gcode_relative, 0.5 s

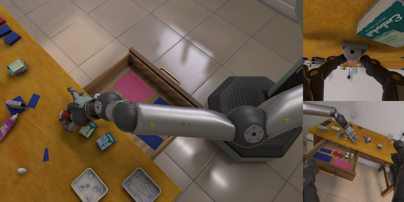R 469 -222 423, 60 77 -18, 77 -51 37, 126, tips 0 -75 145, 23 74 147, 0 74 147, -23 74 147. L 895 251 159, 74 -15 -66, 15 99 -6, 20, tips 0 21 145, 23 -88 140, 0 -18 147, -23 -87 140. Camera 600 525 841, 2 -43 -90, -100 -1 -2

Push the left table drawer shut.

T2 G91 G1 X0.4 Y0.1 Z2.4 A0.0 B0.0 C0.0 S21.6
T2 M100 (index) 0.0 -8.9 -6.5
T2 M100 (ring) 0.0 -9.4 -7.3
